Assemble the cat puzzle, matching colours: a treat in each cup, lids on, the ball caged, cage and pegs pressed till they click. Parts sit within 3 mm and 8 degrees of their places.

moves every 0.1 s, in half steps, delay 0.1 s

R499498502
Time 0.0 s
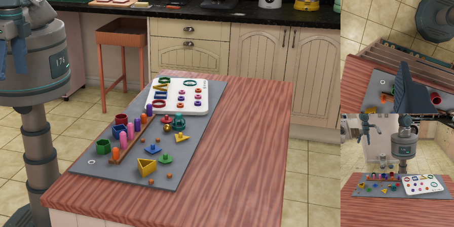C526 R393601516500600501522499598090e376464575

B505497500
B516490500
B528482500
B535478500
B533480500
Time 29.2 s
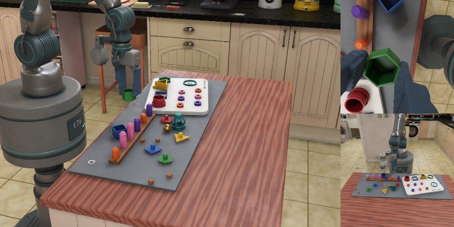C526 R458640574499600499410499544041e395512603

R537506613504484498500
R535504613504484498500
R534504614502484499500
R535504613502486499500
R536504613502486499500
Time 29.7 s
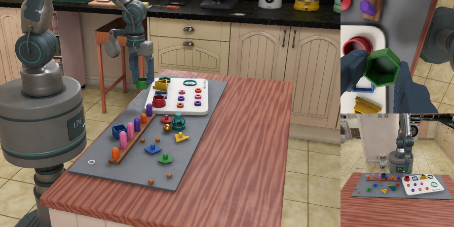C526 R468641601499600499405500531041e398512610

R537504612504484499500
R536504612504484499500
R538504612502484499500
R537506612502484500500
R536510611502484500500
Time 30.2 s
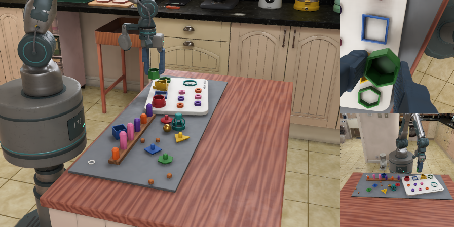C526 R477642629499600498402500519041e406514618

R534514608502486500500
R531524594502486500500
R526532579502488500500
R517536550
R508532525502496500500
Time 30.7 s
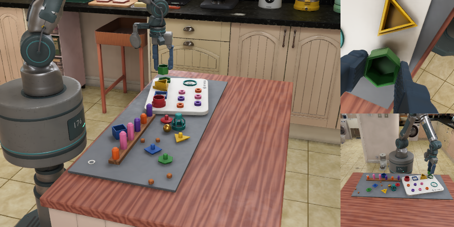C526 R485648653499600498400499507041e417520629

R500520506
hold
hold
hold
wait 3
R498498496
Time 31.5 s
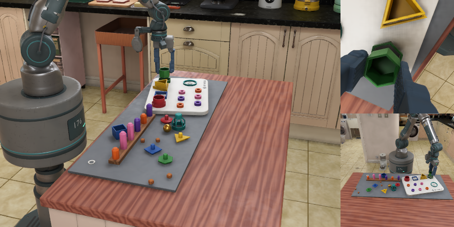C526 R486652654499600499400499506041e421522631

hold
hold
hold
R498506498
R498516500
R498520500
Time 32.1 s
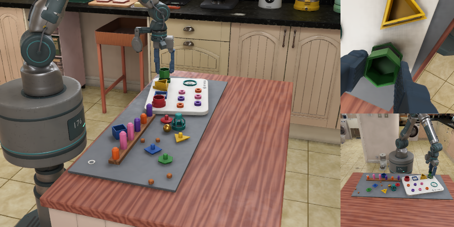C526 R486652654499600499400499506041e421522631

R498518500
R496514498
R496516498502502500510
R498512498500500500500
R498502498
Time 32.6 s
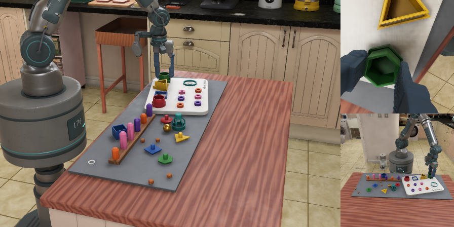C526 R485657654499600500400499506041e424524632

hold
hold
R496488498
R494478498
R494464494500504500500
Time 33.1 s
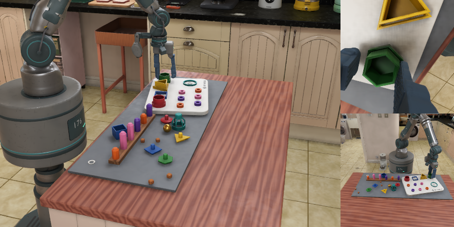C526 R485657654499600499400499506051e424524632

R493456488500508500500
R492450473500518500500
R488452455500530500500
R487460443500538500500
R487472439500540500500
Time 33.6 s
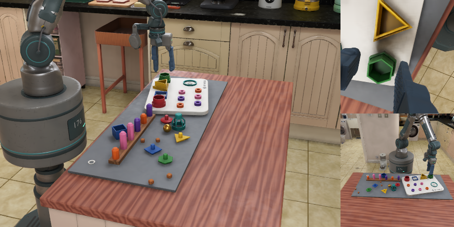C526 R483647648499600499402499521051e417520628

R484484440500540500500
R483492438500540500500
R484494437500542500500
R485498438500542500500
R484498439499542498500
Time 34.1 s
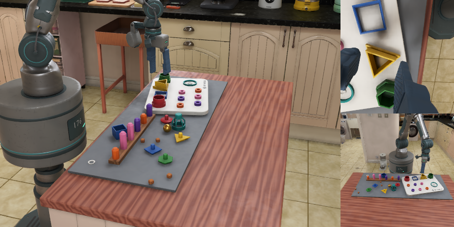C526 R480644633499600500416499555051e411516621

R483498438497540500503
R485498437498540501500
R486500439499540501500
R486500438500542500500
R484498439498540499500
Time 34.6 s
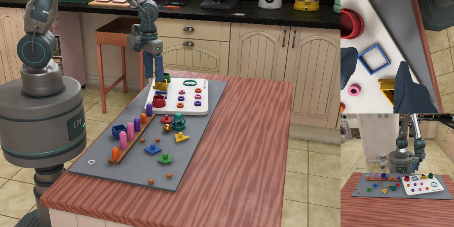C526 R477644618499600500441499580054e408515615

R484498438498540499500
R485498438498540499500
R485498439500542500500
R485500440500542500500
R486500439500540500500
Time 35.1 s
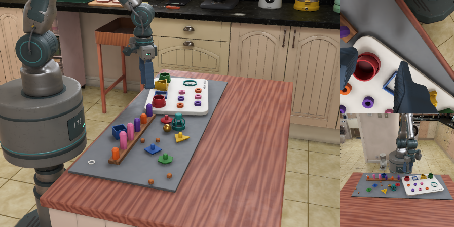C526 R473644603500600501473499596054e406514610

R483500439498540500500
R484498439498540500500
R485498440498542500500
R485498440498542500500
R484498439498540502500
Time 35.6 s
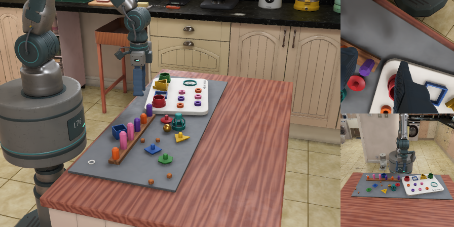C526 R470645587500600501509500600054e404514605

R484498440500540500500
R486500440500540500500
R485500440498542501500
R485500440498542501500
R485498441498540501500
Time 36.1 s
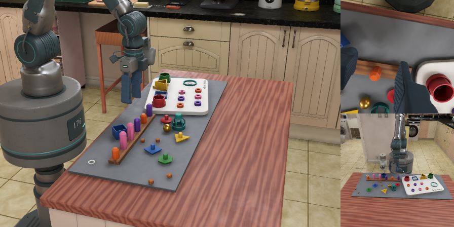C526 R467645572499600501544500590054e405515600

R484498441500540500500
R486500440500540500500
R485504439497542500500
R486510441497540500500
R485514442497540500500
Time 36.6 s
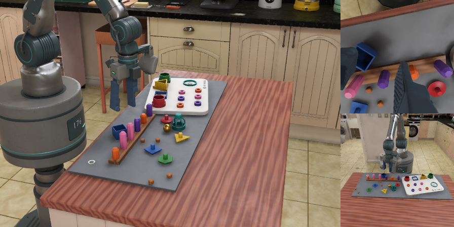C526 R463646557499600501573500569054e405516594

R485522447500538500500
R488530453500532500500
R492536468498522499500
R495534485497512501500
R495520497
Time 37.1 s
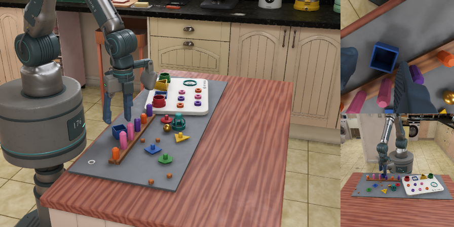C526 R461653545500600501588500547054e409519585

hold
hold
hold
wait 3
R500496504
hold
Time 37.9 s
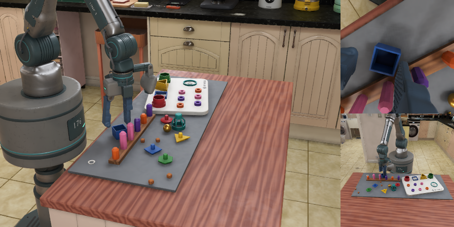C526 R461655545499600500589501546054e410520584

R500498504
hold
hold
hold
R498514504
R498532504
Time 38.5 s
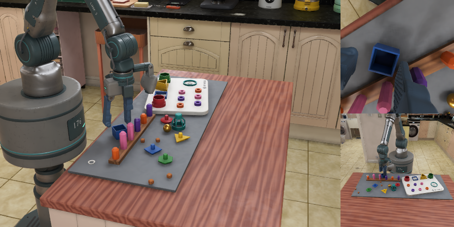C526 R461655545499600500589501546054e411520584

R499538502
R500528500
R497514501
hold
hold
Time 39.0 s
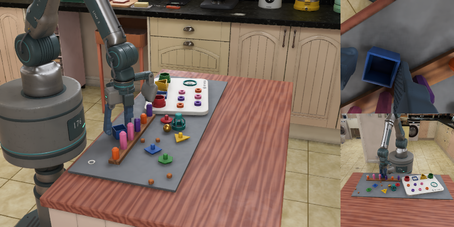C526 R461663545499600500589501546054e415523581

R498496504500500500481
hold
hold
R499498502
hold
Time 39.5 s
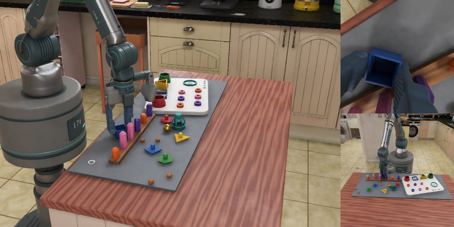C526 R461662545499600500589501546039e415523581

hold
R499494502500500500495
R499480502
R500458504
R503430513500502500500
R508412524500504500500
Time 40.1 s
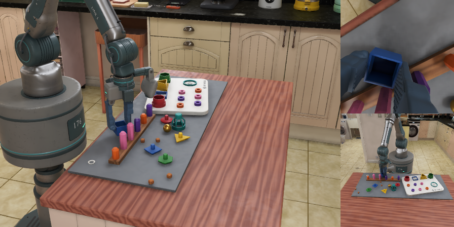C526 R461657546499600500589501546039e413522583

R519408543500510500500
R528420565500514500500
R538444584500518500500
R543470597502520501500
R546492602503522499500
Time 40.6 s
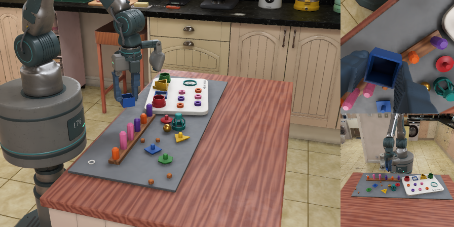C526 R467639560499600499593501536039e404515595

R546506603503524499500
R547512605501524498500
R547514603501524498500
R547514602502522498500
R545516603502522498500
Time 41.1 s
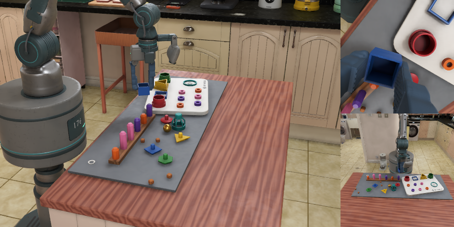C526 R479641585499600499599501516039e408516603

R545518603502522498500
R544522601502522498500
R541528587502520500500
R533534571502516500500
R521534546502512498500
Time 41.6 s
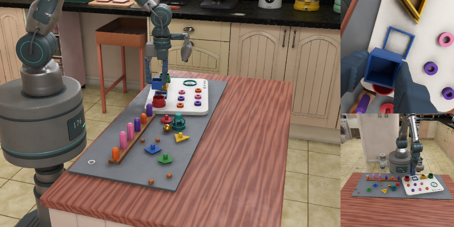C526 R490646609499600499600501498039e418519611

R509530526
R501518510
R500506502500500500500
hold
hold
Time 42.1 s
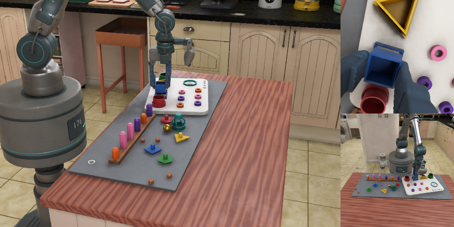C526 R493652614499600500600501494039e424522614

hold
hold
hold
R496498496
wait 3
R498508498
R498518498
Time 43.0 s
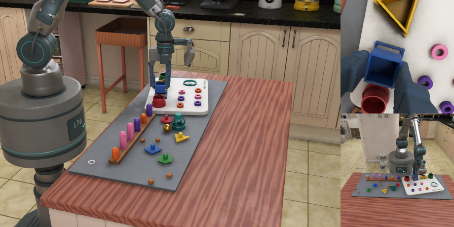C526 R492652613499600500600501494039e424522613

R498522498
R498516500
R498512500
R498514500
R498510498
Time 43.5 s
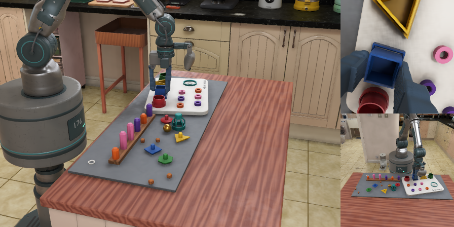C526 R492656613499600500600501494039e427524613

R498504498500500500510
hold
hold
hold
R498496500
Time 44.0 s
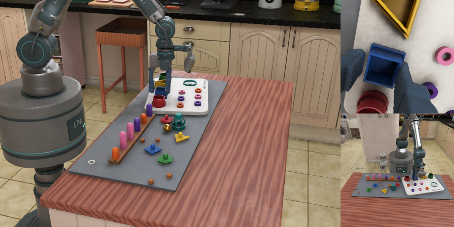C526 R493658613499600500600501494049e428525613

R498488500
R500480500
R502466494
R501456484500502498500
R501448454500506496500
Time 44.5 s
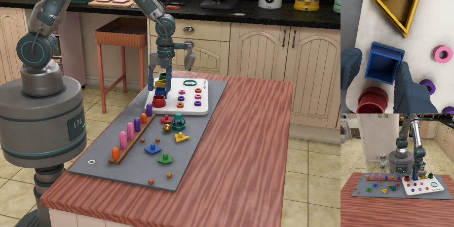C526 R493655613499600500600501494049e426523613

R502450424500508496500
R503464395499510494500
R504482383497510494500
R502498379497512494500
R504504380497512494472
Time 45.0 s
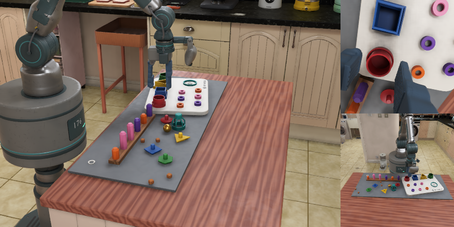C526 R494645594503600499599497487049e420520606

R503508380497512494500
R505508379495512493500
R504508379495512493500
R504506380496512493500
R503508380497512495500
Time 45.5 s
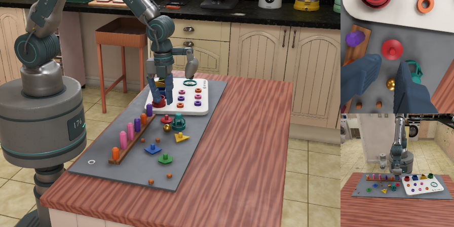C526 R496647564508600497597491477021e422523593

R503508381497512495500
R505508382496512493500
R505506381496512493500
R502508381496512493500
R504508382495512493500
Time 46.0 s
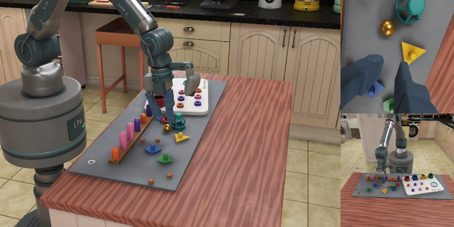C526 R497650533513599495593486467021e425530579

R504508383495512493500
R506506381495512493500
R504508383497512493500
R505510386497512493500
R504512394497512495500
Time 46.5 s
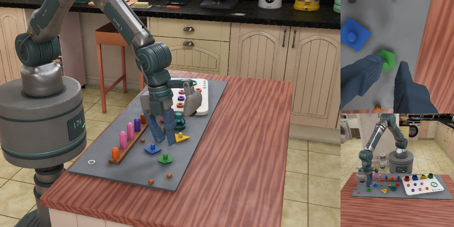C526 R498652503517598492589481458021e427540564

R503514409495510496500
R502516436495506496500
R500518463496504497500
R501510486
hold
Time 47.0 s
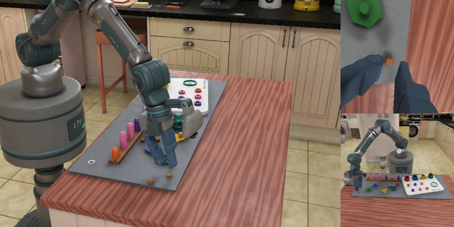C526 R499657482520597489585477452021e429551553

R499496503499500498500
hold
hold
R499510503
R499524503
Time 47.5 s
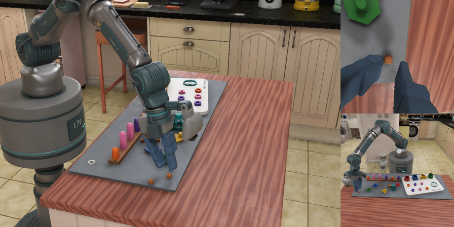C526 R499657482521597488584476452021e429551552

R499534503500502500500
R499532503
R498526504
R498516504
R498508504
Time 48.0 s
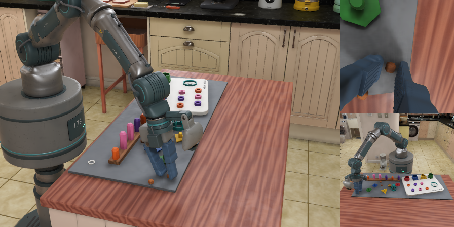C526 R500665482520597488584476451021e430555550

hold
R499502503500500500491
hold
hold
hold
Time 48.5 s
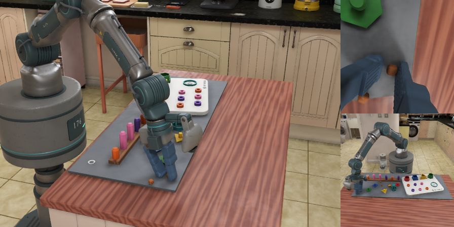C526 R499666482520597488584477451017e431555550

R499496503
R500480507
R499462517500498500500
R495444547500494500500
R492442581499492503500
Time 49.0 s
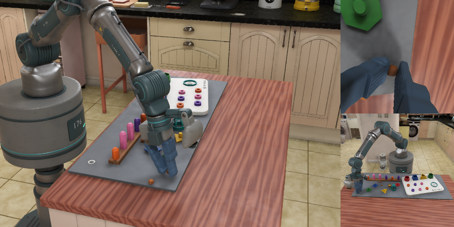C526 R500662484520597488584477452013e430553552

R493454608499490503500
R491468617502488504500
R489480621502488504500
R489484622502488504500
R490486624502488504500
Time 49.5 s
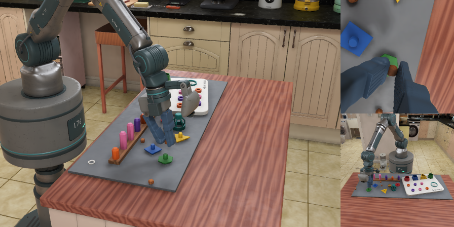C526 R497654511519598490589478460013e426537566

R491488622503488503500
R491488621503488503500
R489488623503488503500
R488486622501488504500
R490486622501488504500
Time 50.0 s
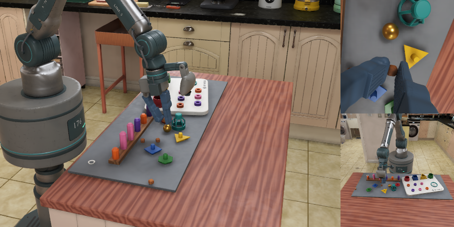C526 R495651541518598493593481469013e422527582

R492488623503488503500
R491488622503488503500
R491488621503488503500
R491486622503486503500
R490488622503486503500
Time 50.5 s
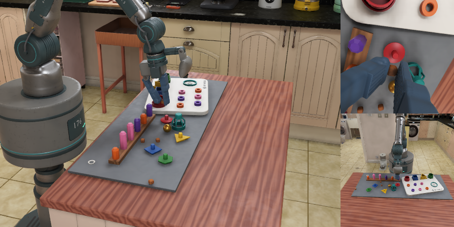C526 R493648571516599495596484479013e417520596

R491488621503488503500
R490490622503488504500
R490492621503488504500
R490498611503488504500
R494506596502490504500
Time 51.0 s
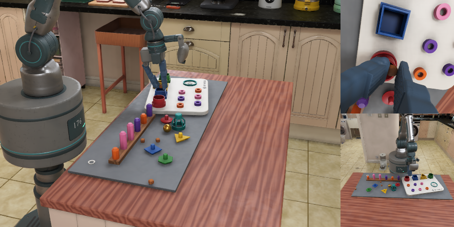C526 R490646601513599497599487489013e413517608

R497514567
R498518540504496502500
R497512516
hold
hold
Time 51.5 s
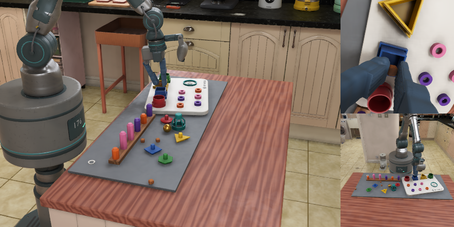C526 R490650614511599499599489494013e416518614

hold
R498510498
R498522496500500498508
R498520496
hold
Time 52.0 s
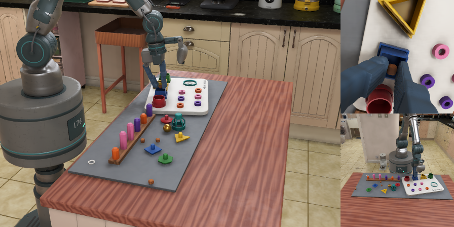C526 R490653613512599499599488494020e417519613

hold
hold
R500490500
R502482498
R501474486500502500500
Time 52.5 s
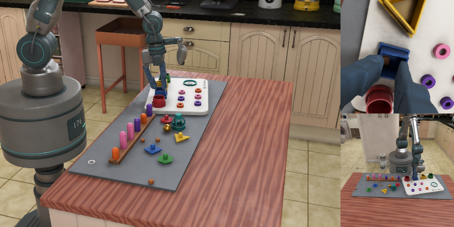C526 R490652613512599499599488494021e417519613

R498472470500504500500
R495476438498508498500
R495482412498512498500
R496490392498516498500
R496496386500518498500
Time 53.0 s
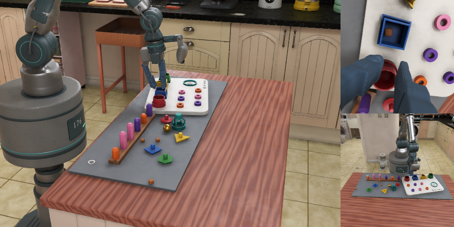C526 R490647600513599498598487487021e414517610

R495502385497518496500
R495502385497516496500
R494502387497516497500
R494504384498516499500
R496504385497516497500
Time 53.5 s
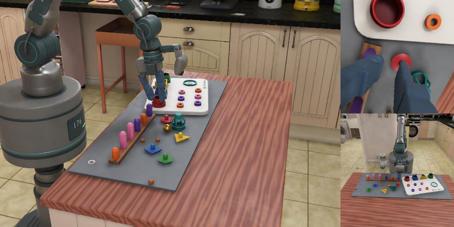C526 R489648571515599496595485473021e414519599

R495504387497518497500
R494502388497518497500
R496502386495516498500
R497502385497516497500
R496504386497516497500
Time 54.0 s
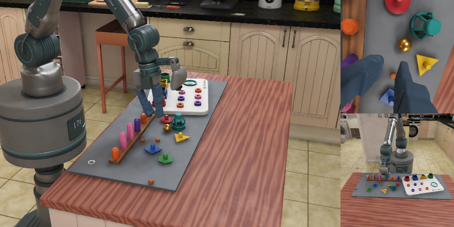C526 R488649542516598492590482460021e417523587

R496502387496518497500
R495502388496518497500
R494502389496516497500
R495502389496516498500
R497502389496516498500
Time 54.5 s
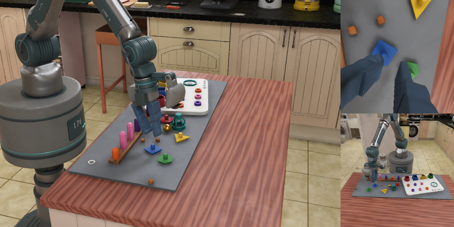C526 R488650514517598489583480448021e420529573

R496502388498518497500
R495506389498516497500
R496508391498516497500
R497512403496514498500
R497516419496512498500
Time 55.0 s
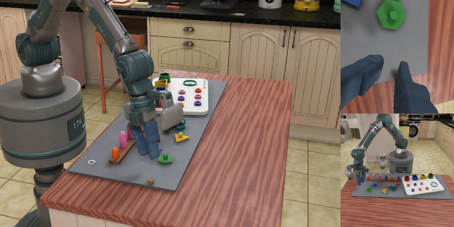C526 R487653485517598486574478437021e422540558

R498520446496508498500
R497520467497506497500
R498512489
hold
hold
